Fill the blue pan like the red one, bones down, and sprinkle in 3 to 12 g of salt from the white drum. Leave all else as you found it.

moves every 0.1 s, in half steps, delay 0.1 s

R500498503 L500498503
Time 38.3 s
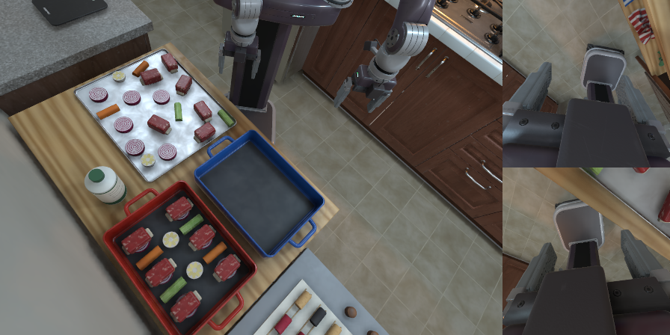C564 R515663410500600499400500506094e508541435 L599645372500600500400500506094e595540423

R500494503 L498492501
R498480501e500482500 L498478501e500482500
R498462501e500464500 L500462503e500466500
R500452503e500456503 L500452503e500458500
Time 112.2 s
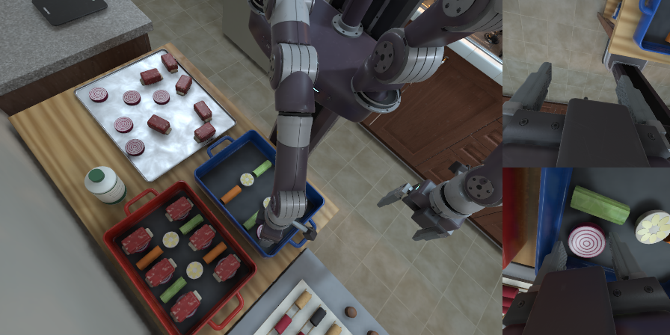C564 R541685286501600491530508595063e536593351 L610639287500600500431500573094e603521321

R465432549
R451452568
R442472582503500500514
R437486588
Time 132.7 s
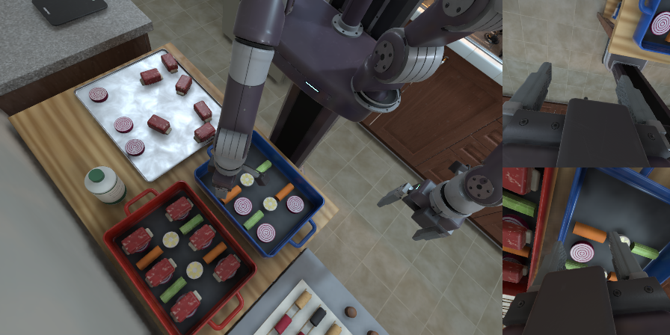C564 R507670316500600499525501597063e517561360 L610639287500600500431500573094e603521321

R410498566501488502500
R408498567500488500500
R407498566500490500500
R407500566503490500500
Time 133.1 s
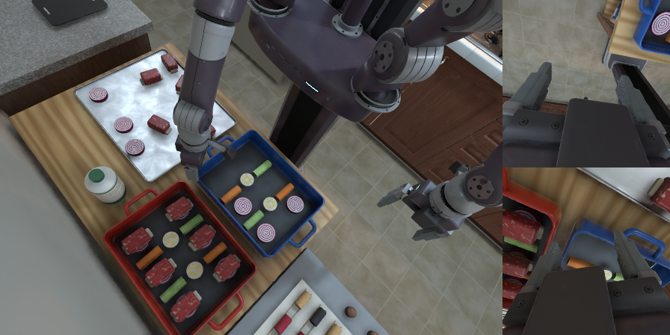C564 R486670329500600499517501598076e504557366 L610639287500600500431500573094e603521321

R410500566503490500500
R410500566501488502500
R408500565501488502500
R407498566501490502500
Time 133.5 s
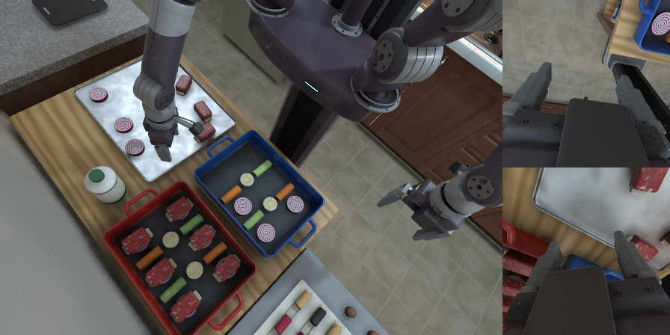C564 R465670342500600500509500600076e491556374 L610639287500600500431500573094e603521321

R408498565500490500500
R407500566500488500500
R408502565501488502500
R408506565501490502500
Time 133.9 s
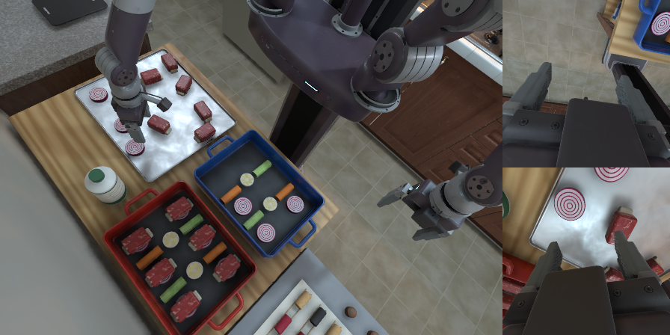C564 R445670355501600499501501600076e479558383 L610639287500600500431500573094e603521321

R413518561501492502500
R429536552501494502500
R449542536
R473540521
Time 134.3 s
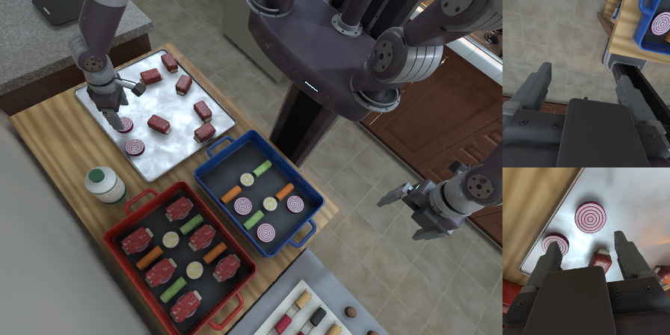C564 R428675367501600500495500600076e468566391 L610639287500600500431500573094e603521321

R490526510
R500510503
hold
hold
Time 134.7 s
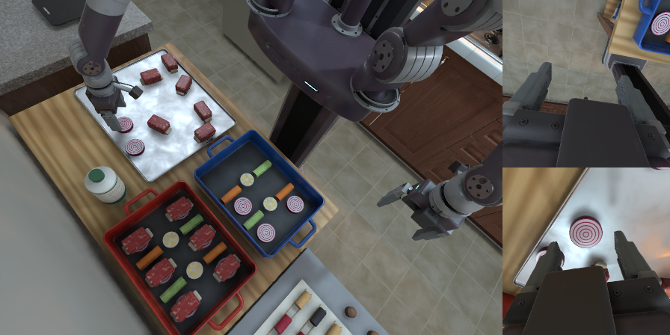C564 R425680368500600500495500600076e466572392 L610639287500600500431500573094e603521321

hold
R503510500
R503524500
R504536502
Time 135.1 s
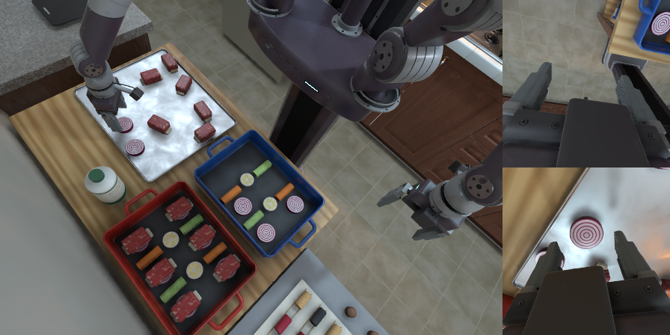C564 R425682368500600500495500600076e466573392 L610639287500600500431500573094e603521321

R504542502
R501534502
R501522502
R501510502
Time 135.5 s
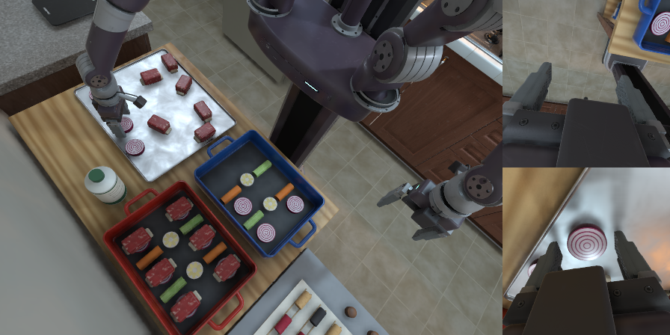C564 R425690368500600500495500600076e465580391 L610639287500600500431500573094e603521321

hold
hold
R501498502498500501473
hold
hold
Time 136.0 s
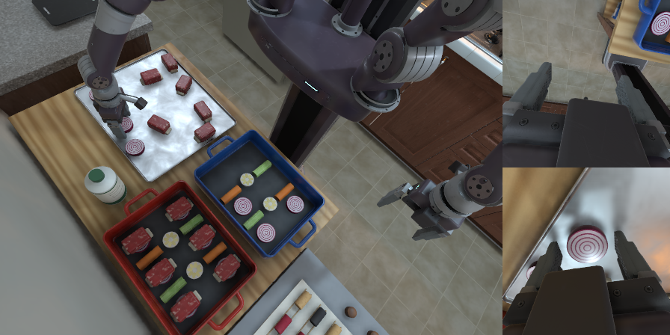C564 R426691368500600500495500600072e465581391 L610639287500600500431500573094e603521321

hold
hold
hold
R500484503
R501466502
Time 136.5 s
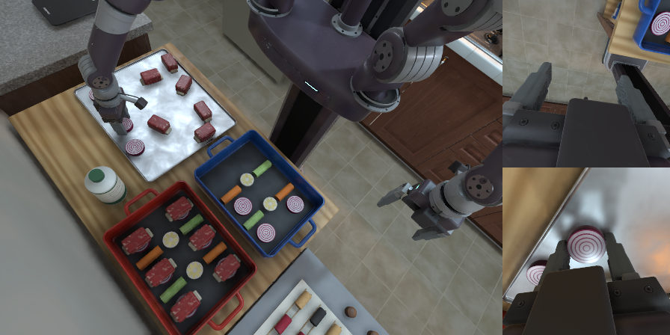C564 R426691368500600500495500600052e465581391 L610639287500600500431500573094e603521321

R506440501
R515422496
R539422488
R564436479500502497500
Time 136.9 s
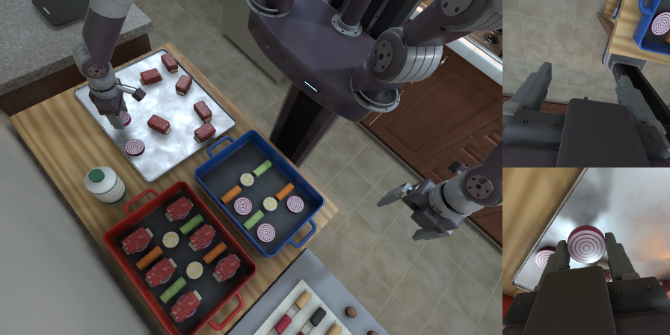C564 R427679367499600499495501600052e467570392 L610639287500600500431500573094e603521321

R584458471500504497500
R597478469502508499500
R605490466500510500500
R606496464499510498500
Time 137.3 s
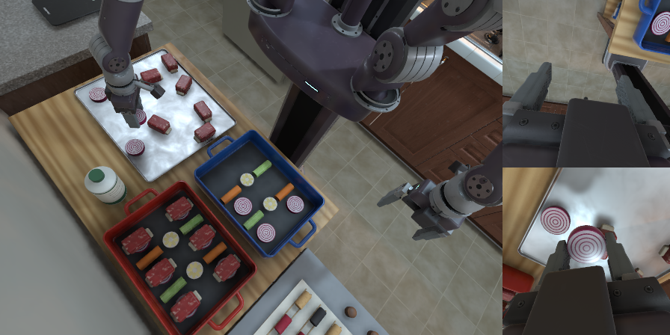C564 R444670362499600500499500600052e477557388 L610639287500600500431500573094e603521321

R606498467500508497500
R606498467500508497500
R606500464500510500500
R605500466500510500500
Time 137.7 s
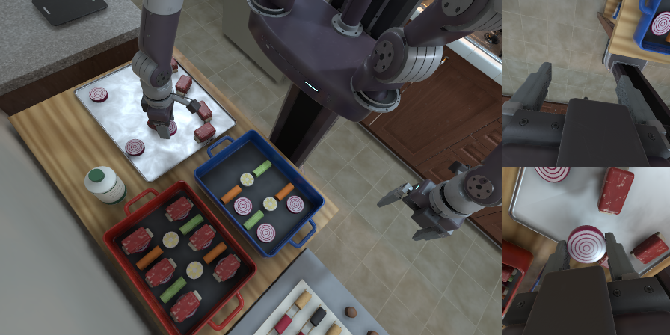C564 R467669354500600500505500600052e489552381 L610639287500600500431500573094e603521321

R603498467499510498500
R605498466499510498500
R605500466499510498500
R605500466499510498500
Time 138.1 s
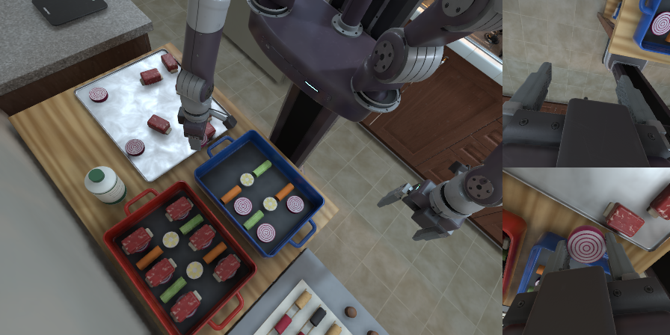C564 R490670346499600500513500599052e504550374 L610639287500600500431500573094e603521321

R605498466499510498500
R605498466499510498500
R605500466499510498500
R605500466499510498500
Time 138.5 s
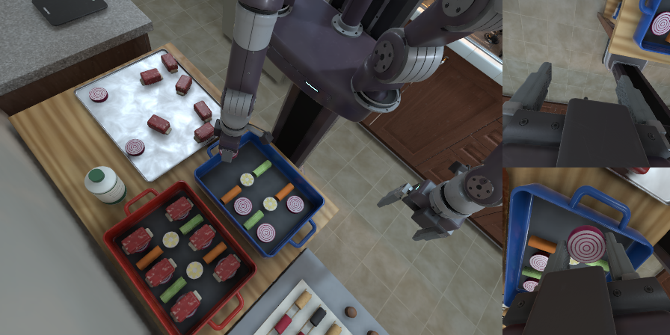C564 R513669339499600500521500598052e519550369 L610639287500600500431500573094e603521321

R603502464499510498500
R600510466500508497500
R591528468499506498500
R578548473499504498500
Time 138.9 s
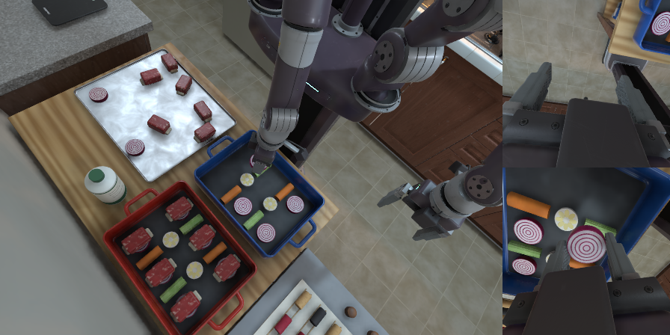C564 R536671332499600501527500596052e534553365 L610639287500600500431500573094e603521321

R549566485
R524574495
R509560498
R503538500
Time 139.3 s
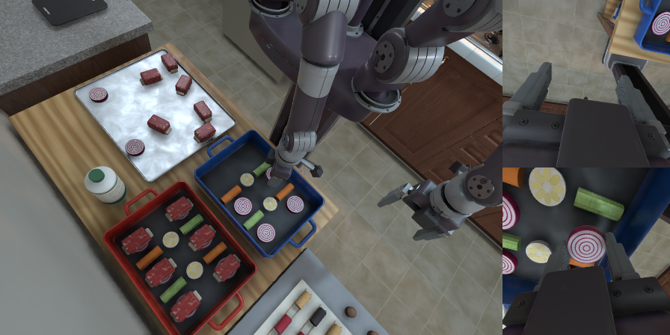C564 R548684328499600501529499596052e542566360 L610639287500600500431500573094e603521321

R501522502
R501512502
hold
hold
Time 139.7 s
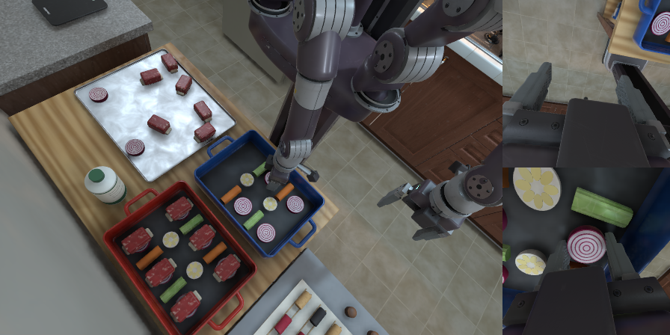C564 R548690328500600500529500596052e543571359 L610639287500600500431500573094e603521321

hold
hold
hold
R497498502
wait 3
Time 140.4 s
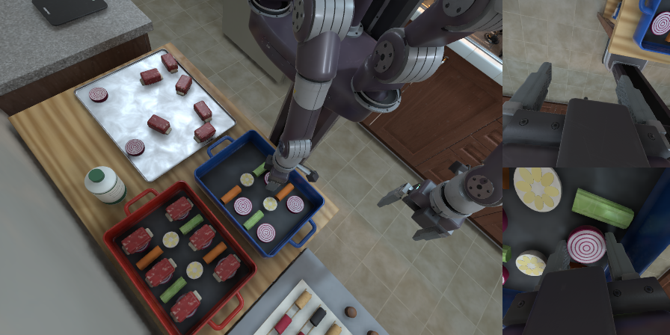C564 R548690328500600500529500596052e542571359 L610639287500600500431500573094e603521321

R500500503500500500511
hold
R500498503
hold
R500490503
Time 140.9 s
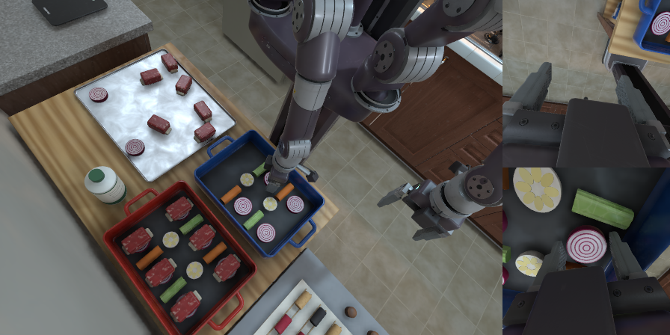C564 R548691328500600500529500596063e542571359 L610639287500600500431500573094e603521321

R500478503
R497458502
R492434503
R476424508
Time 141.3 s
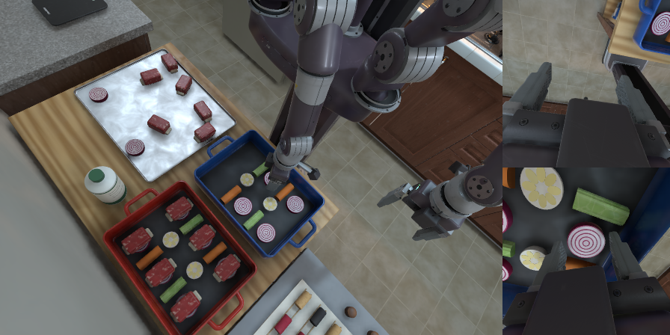C564 R548686328500600500529500596063e542567360 L610639287500600500431500573094e603521321

R451430515500496500500
R426450519500490500500
R409472522500482500500
R398486525502478499513
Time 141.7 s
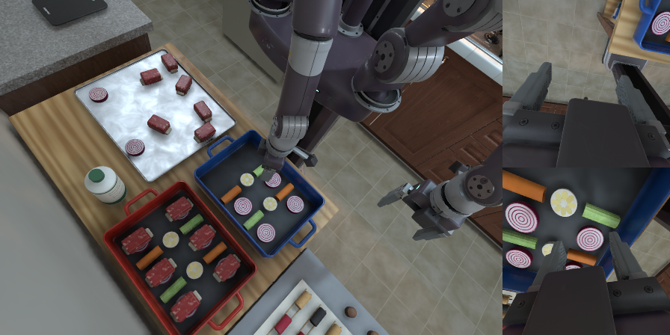C564 R537671330500600499525501597063e535554364 L610639287500600500431500573094e603521321

R394494526503474500500
R394500526501472502500
R395500524500472503500
R395500524500474500500
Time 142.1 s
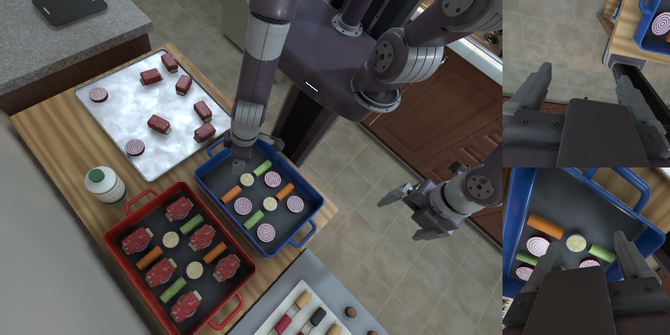C564 R515670334501600500507500600076e519551367 L610639287500600500431500573094e603521321

R394500526500474500500
R394500526500472503500
R394500526500472503500
R394500526501472502500
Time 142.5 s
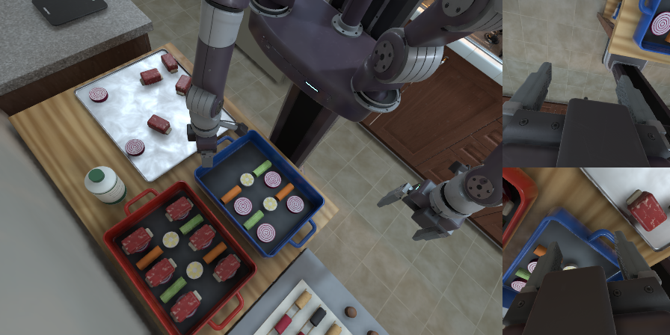C564 R491670338501600499486501599076e505552371 L610639287500600500431500573094e603521321

R395500524501472502500
R393500524500472503500
R392500527498472501500
R394502526500474500500
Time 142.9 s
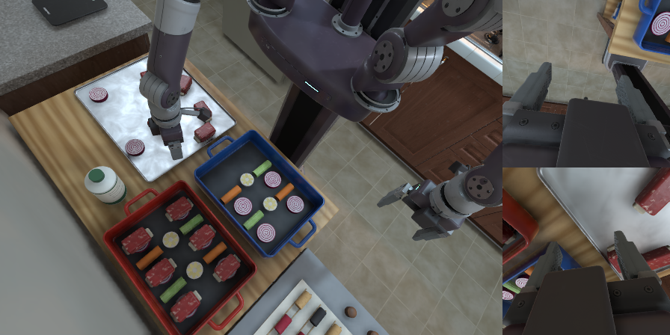C564 R468670342501600500466500594076e491556375 L610639287500600500431500573094e603521321

R394508526501474502500
R403520524500478503500
R417536520500486503500
R444544515501492502500
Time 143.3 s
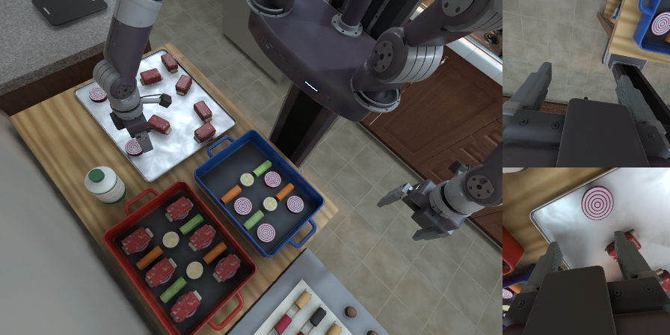C564 R445672347501600500449501586076e479564380 L610639287500600500431500573094e603521321

R472538509
R491524504
R498510501
R501502502498500501500
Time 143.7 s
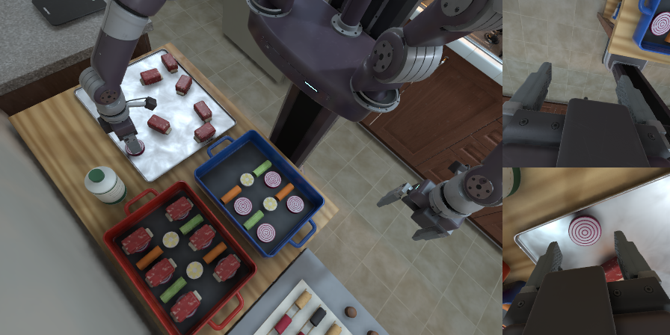C564 R437680348501600500446500584076e474573381 L610639287500600500431500573094e603521321

hold
hold
hold
R501510502
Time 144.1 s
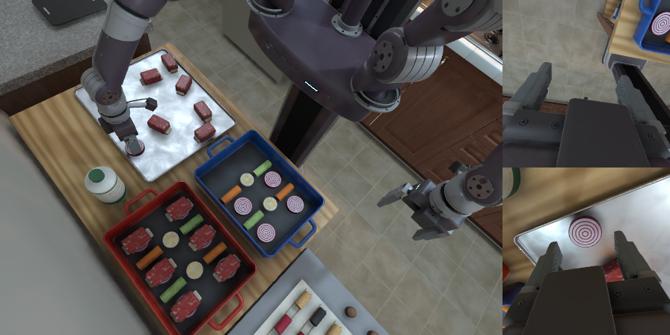C564 R437680348500600500446500584076e474573381 L610639287500600500431500573094e603521321

R503524500
R503536500
R501542502
R501536502
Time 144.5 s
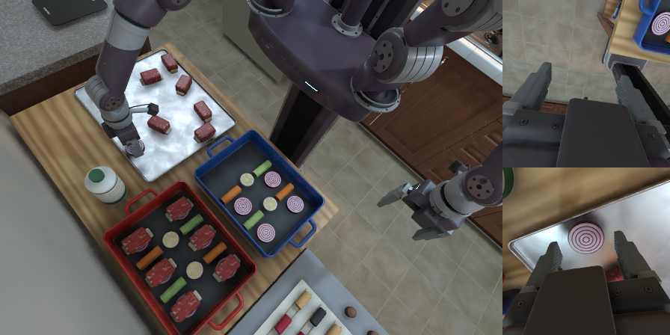C564 R438686348500600500446500584076e473578380 L610639287500600500431500573094e603521321

R501522502
hold
hold
R500498503
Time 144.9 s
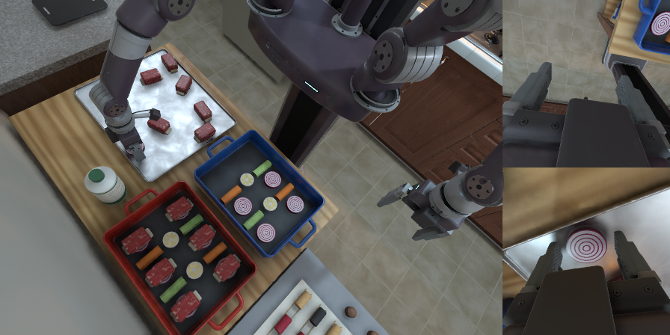C564 R438691348500600500446500584076e473583380 L610639287500600500431500573094e603521321

R500500503500500500473
hold
R501498502
hold
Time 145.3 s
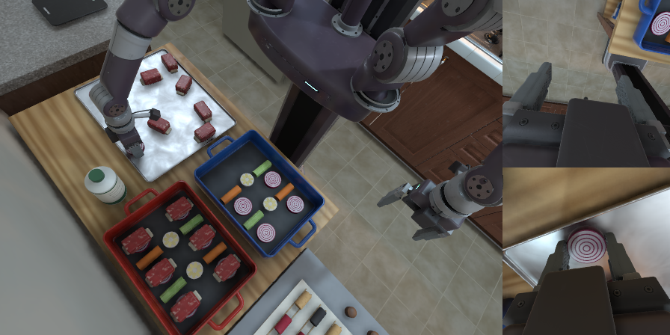C564 R438691348500600500446500584053e473583380 L610639287500600500431500573094e603521321

hold
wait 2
R500484503
R501468502
R506446501
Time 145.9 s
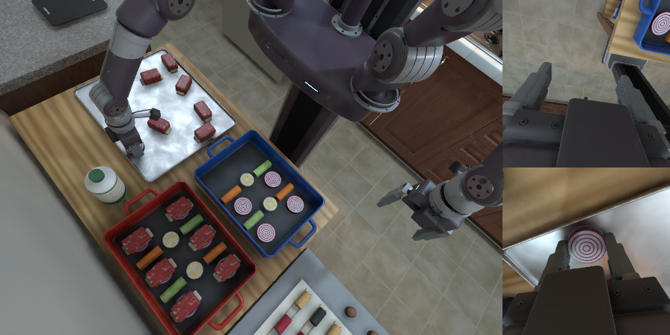C564 R438690348500600500446500584053e473582380 L610639287500600500431500573094e603521321

R512426499
R530424490500504500500
R554436482500512500500
R575456476502522499500
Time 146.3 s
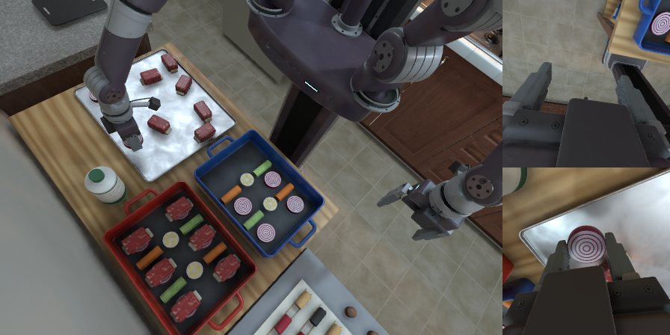C564 R441676347499600499447500585053e476568380 L610639287500600500431500573094e603521321

R589474468502530499500
R595488466500534500500
R596496464499536498500
R597498466499536498500
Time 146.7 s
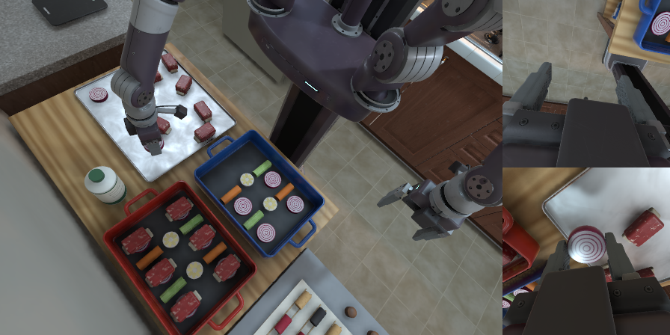C564 R459670340499600500465500594053e487559375 L610639287500600500431500573094e603521321

R597498466499536498500
R596500467499536498500
R596502464500536500500
R595506466500536500500
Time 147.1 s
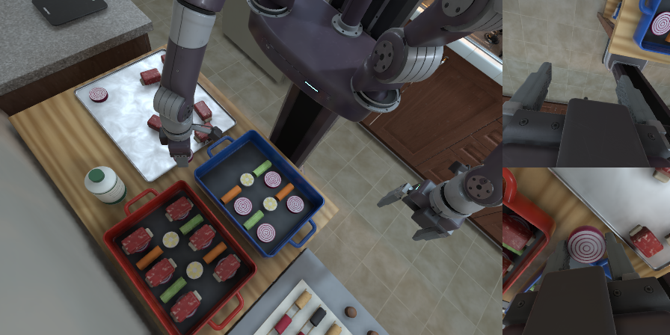C564 R481670333499600500492500600053e500556370 L610639287500600500431500573094e603521321

R593514467499534498500
R582534473499528498500
R564554479499520498500
R539566488
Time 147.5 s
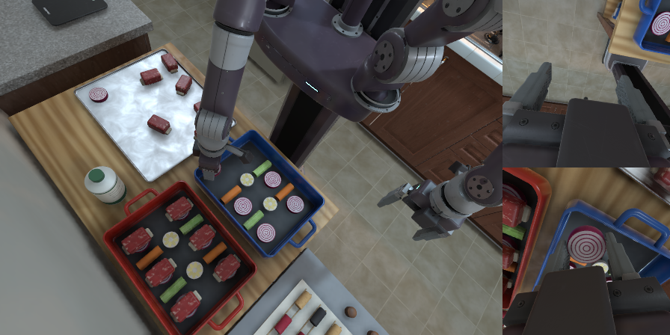C564 R501674326499600501517499599053e511559364 L610639287500600500431500573094e603521321

R516568495
R504554499
R501534502
R501518504
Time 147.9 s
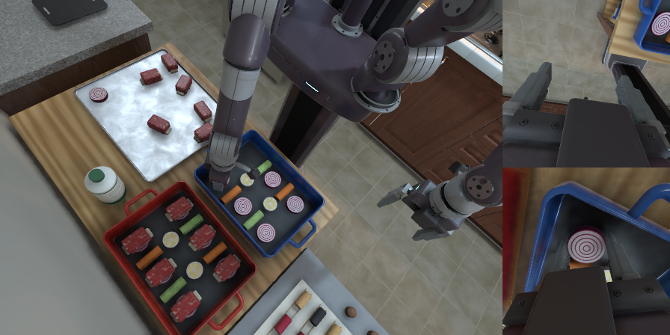C564 R506688324500600500521500598053e514571359 L610639286500600500431500573094e603521321

R501510504
R501504502
hold
hold
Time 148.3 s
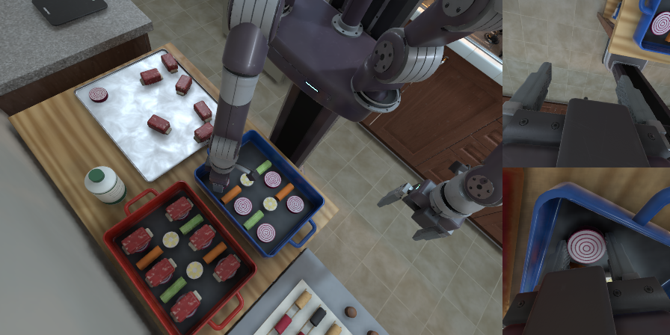C564 R506691324500600500521500598053e514574359 L610639287500600500431500573094e603521321

hold
R500498503500500500511
hold
hold
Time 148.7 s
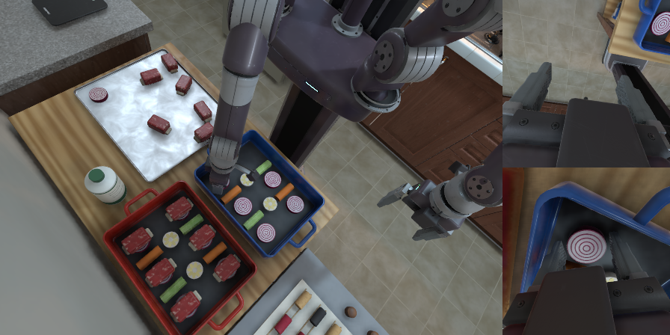C564 R506691324500600500521500598064e514574359 L610639287500600500431500573094e603521321

hold
R500492503
R500478503
R498454504
R493430508
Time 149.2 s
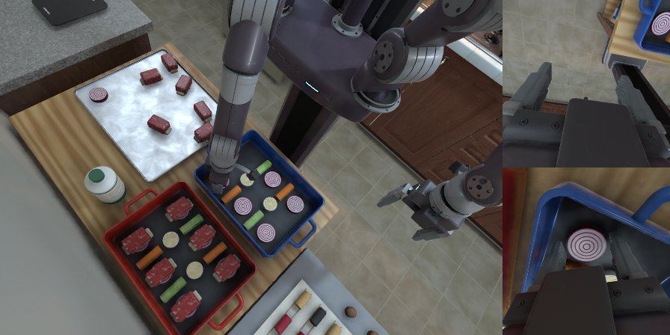C564 R506689324500600500521500598064e514572359 L610639287500600500431500573094e603521321

R478422517
R455430534
R435450550500498500500
R420472561500496500500
